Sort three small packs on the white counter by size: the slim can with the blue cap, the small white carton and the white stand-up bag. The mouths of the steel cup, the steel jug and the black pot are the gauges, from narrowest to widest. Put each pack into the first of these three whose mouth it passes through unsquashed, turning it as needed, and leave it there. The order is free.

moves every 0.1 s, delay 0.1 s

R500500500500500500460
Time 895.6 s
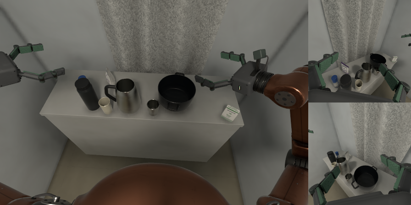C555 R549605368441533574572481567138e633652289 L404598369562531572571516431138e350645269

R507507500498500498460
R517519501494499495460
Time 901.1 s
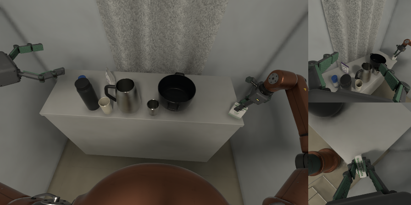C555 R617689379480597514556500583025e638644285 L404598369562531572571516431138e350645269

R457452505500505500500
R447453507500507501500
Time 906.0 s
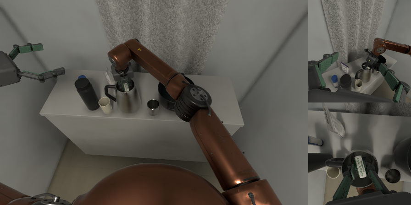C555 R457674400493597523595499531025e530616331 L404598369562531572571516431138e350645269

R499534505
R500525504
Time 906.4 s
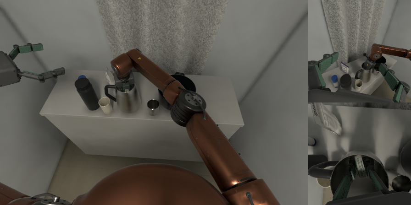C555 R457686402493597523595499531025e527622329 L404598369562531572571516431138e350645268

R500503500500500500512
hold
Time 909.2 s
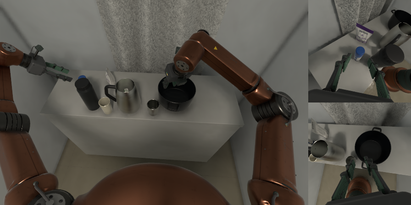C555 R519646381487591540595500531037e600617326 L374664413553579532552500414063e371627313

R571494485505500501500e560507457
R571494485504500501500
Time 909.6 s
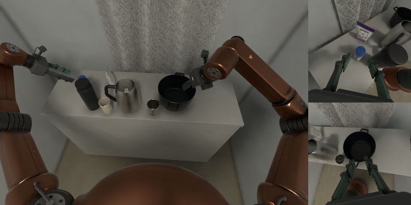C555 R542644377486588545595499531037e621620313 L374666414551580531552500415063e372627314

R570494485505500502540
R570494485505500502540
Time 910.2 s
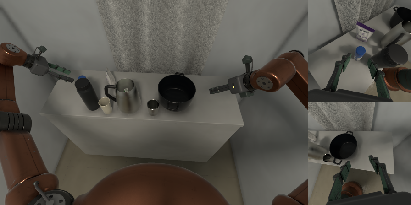C555 R576641370483583553595500530074e645618282 L374666414551580531552500415063e372628314

R530497494502500500540
R515499497501500500540
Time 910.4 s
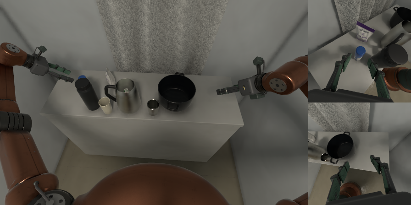C555 R583640368483582554595500531082e648616273 L374666414551580531552500415063e372628314

R505500499501500500540
R501500500500500500540
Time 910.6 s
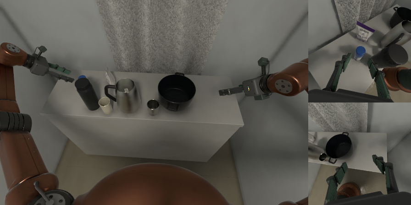C555 R585640368482582555595500531098e650615269 L374666414551580531552500415063e372628314

R500500500500500500536
hold
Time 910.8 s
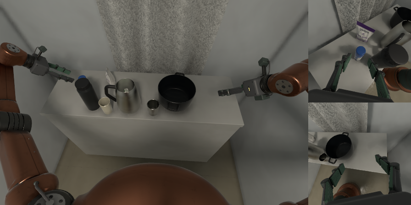C555 R586640368483582555595500531115e650615269 L374666414551580531552500415063e372628314

hold
hold
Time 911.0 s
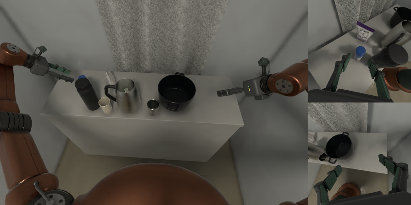C555 R586640368482582555595500531133e650615269 L374666414551580531552500415063e372628314

hold
L507510504
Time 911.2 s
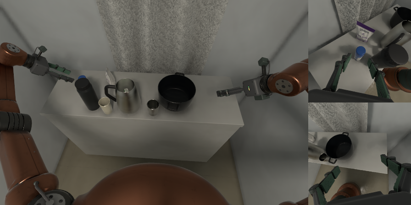C555 R586640368482582555595500531138e650615269 L374666414551580531552500415063e372628314

L514521508
L521531511500501500500
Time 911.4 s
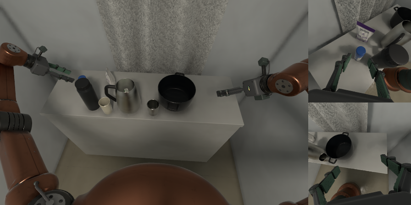C555 R586640368482582555595500531138e650615269 L375667415551580531552500415063e372628314

L522535513
L523534513
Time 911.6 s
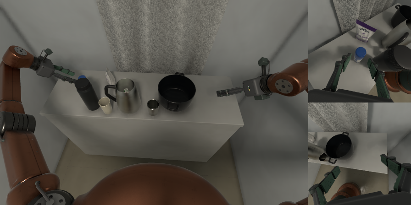C555 R585640368482582555595500531138e650615269 L379672416551580531552500414063e373630315

L522533512500500500475
L520528510
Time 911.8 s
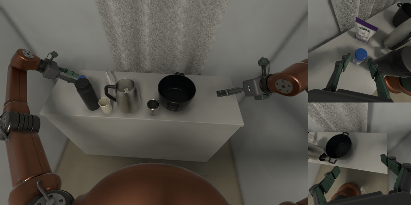C555 R585640368482582555595500531138e650615269 L382678419551580531551500414063e376633316

L515523508
L509514505
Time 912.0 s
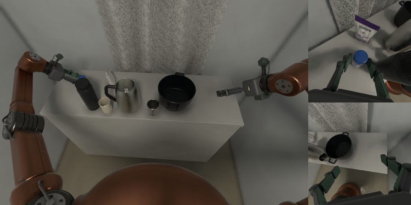C555 R585640368482582555595500531138e650615269 L386683420552580530551500414053e378635317

hold
hold
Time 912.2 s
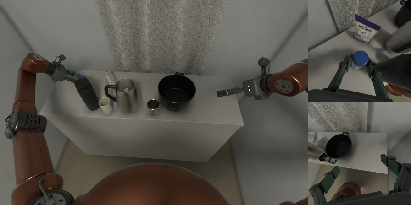C555 R585640368482582555595500531138e650615269 L387684421552580531551500414047e379636318

hold
hold
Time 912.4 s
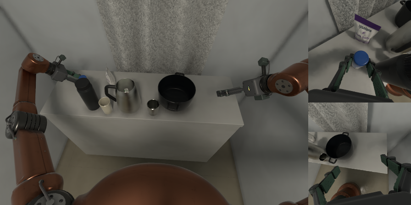C555 R585640368482582555595500531138e650615269 L387684422552580531552500414047e379636319

L502491501
L502476501500499501500
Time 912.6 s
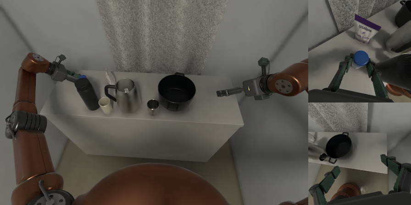C555 R585640368482582555595500531138e650615269 L387684422552580531552500414047e379636319

L502455501500497500500
L501437500500495500500e491480498
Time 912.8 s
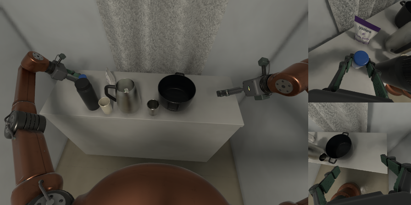C555 R586640368482582555595500531138e650615269 L388681421551580531552500415047e379635318

L500428499500494500500
L501426499500493500500
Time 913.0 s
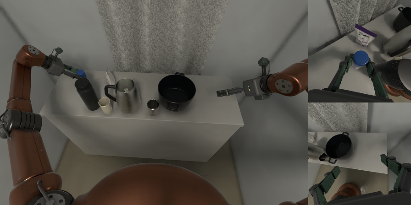C555 R586640368482582555595500531138e650615269 L388670422550580533555500416047e377632318

L501427499500493500500
L505427498500493499500
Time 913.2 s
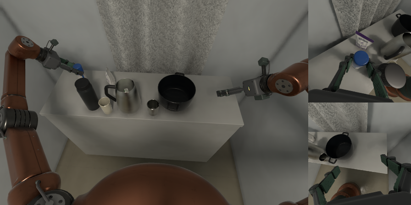C555 R585640368482582555595500531138e650615269 L387659422548581534558500418047e376628317

L512429495500494499500
L522433492500494500500
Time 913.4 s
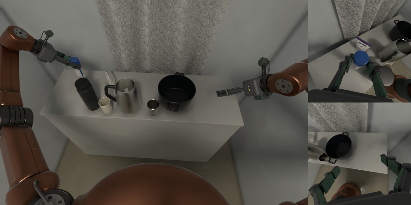C555 R585640368482582555595500531138e650615269 L388647421547580536561500421047e375623317

L535442487500493500500
L546452483500493500500
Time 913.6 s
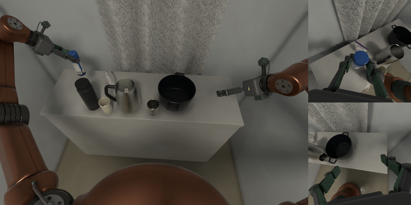C555 R585640368482582555595500531138e650615269 L392636420546581538564500423047e374619317

L556465479500493499500
L562477477500494499500e496511495
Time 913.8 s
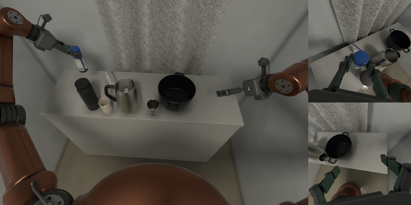C555 R585640368482582555595500531138e650615269 L399628418543581540568501426047e373617315

L566488476500494499500
L568495475500494499500
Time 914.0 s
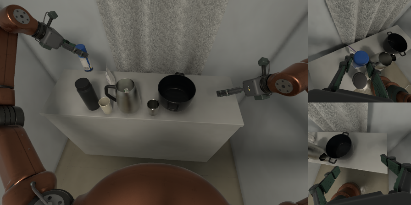C555 R585640368482582555595500531138e650615269 L409625414542581542570501429047e371618314

L568498475500494499500
L568499474500494499500
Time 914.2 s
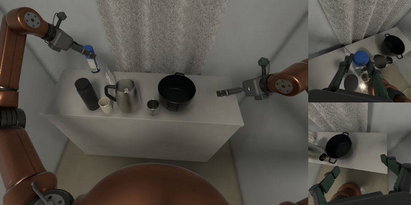C555 R586640368482582555595500531138e650615269 L420624410540580544573501432047e371620314

L568500475500494499500
L569500475499494499500
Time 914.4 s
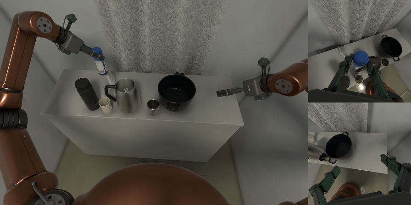C555 R586640368482582555595500531138e650615269 L431624406538580546576501435047e372622314

L569500475499494499500
L568499475500494499500e523500520
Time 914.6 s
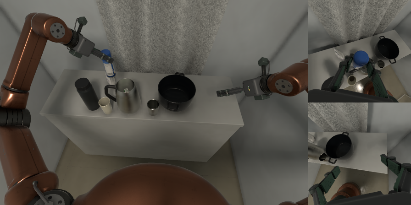C555 R586640368482582555595500531138e650615269 L443624403537580547578501438047e373622316

L568500475500493499500e527500522
L568499475500493499500e531498524
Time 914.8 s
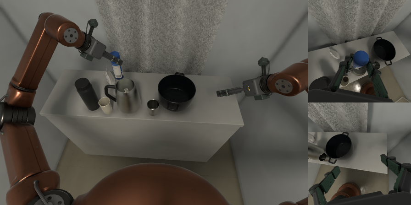C555 R585640368482582555595500531138e650615269 L454624399535580548580500440047e377622319

L567501475500493500500e536495526
L567503475500494500500
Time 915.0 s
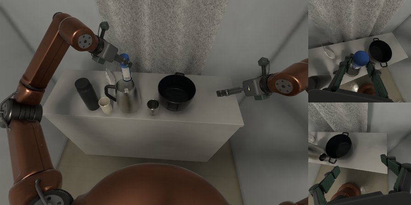C555 R585640368483582555595500531138e650615269 L465624395533580550583500444047e382622323

L566509475500494500500
L564517476500494499500
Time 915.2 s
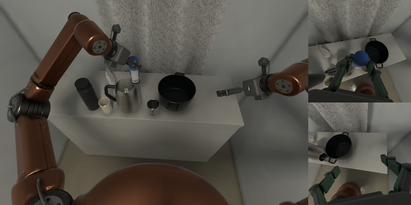C555 R585640368483582555595500531138e650615269 L476625391531580551585501447047e387621327

L556531479500493499500
L546544483500493500500
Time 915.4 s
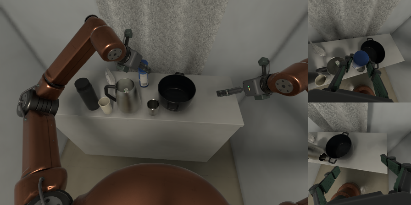C555 R585640368482582555595500531138e650615269 L486628387529580552587500450047e394620331

L529555488500494500500
L515561493500494500500
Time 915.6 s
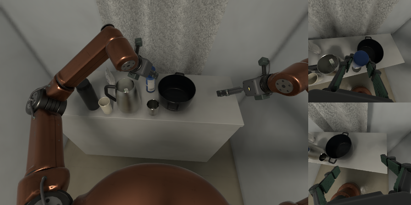C555 R585640368482582555595500531138e650615269 L494635385527580553589500454047e399622334

L504559497499495499500
L500552498499495499500
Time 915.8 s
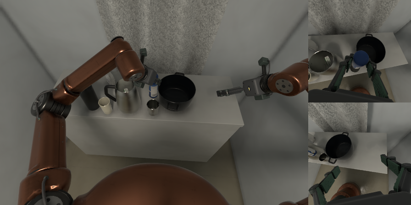C555 R585640368482582555595500531138e650615269 L496645384525580554590501457047e401627334

L499540499e498526493
L500529499500497500500
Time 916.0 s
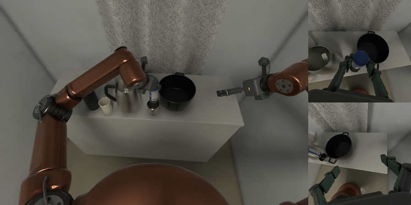C555 R586640368482582555595500531138e650615269 L496654383524580554591500460047e401632333

L500517499
hold
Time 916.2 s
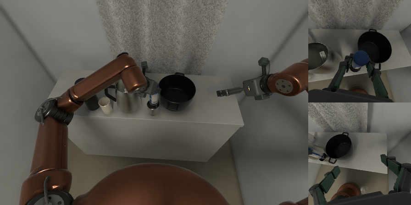C555 R585640368482582555595500531138e650615269 L496659384524580555592500461047e400636332

hold
hold
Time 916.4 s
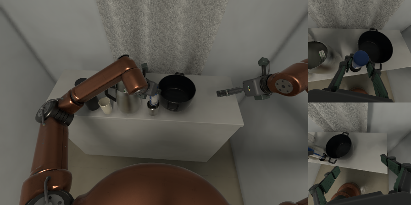C555 R585640368482582555595500531138e650615269 L496660383523580555592500461047e401638331

hold
L498511498
L496523497
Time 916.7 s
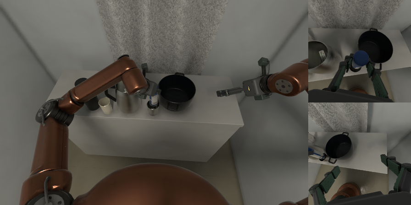C555 R585640368482582555595500531138e650615269 L496660383523580555592500461047e401638331

L496537497501501500500
L498542498501501500500
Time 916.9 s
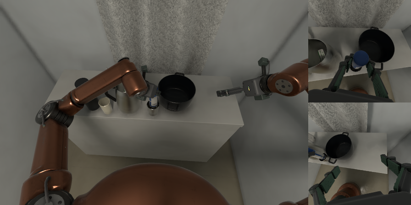C555 R585640368482582555595500531138e650615269 L495664383523580555592500462047e400639331

L499544499
L500541499
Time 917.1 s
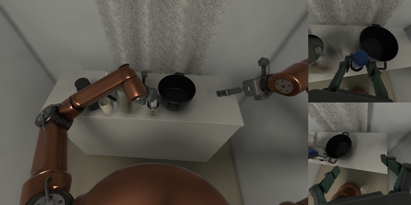C555 R585640368482582555595500531138e650615269 L495671383523580555592500461047e398643329

L500533499
L499524499
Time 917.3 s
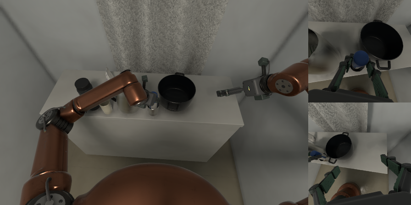C555 R585640368482582555595500531138e650615269 L495678383523580555592500461047e398646327

L499513499
L499506499500500500527
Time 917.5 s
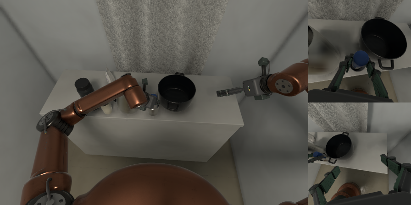C555 R585640368482582555595500531138e650615269 L495682383523580555592500461047e397649326

hold
hold
